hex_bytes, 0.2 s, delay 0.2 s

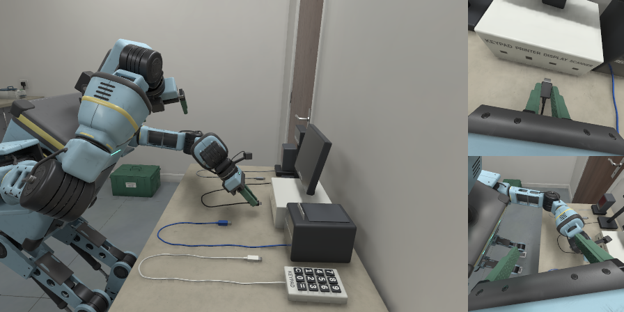R -196 155 812, 3 66 75, 97 -19 13, 110. L 77 457 870, 65 76 -4, -5 0 -100, 20. Base. Camera 506, 1 33 95, 100 -3 0

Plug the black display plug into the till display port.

80080080080080080000082A803830800800800FFF800800800
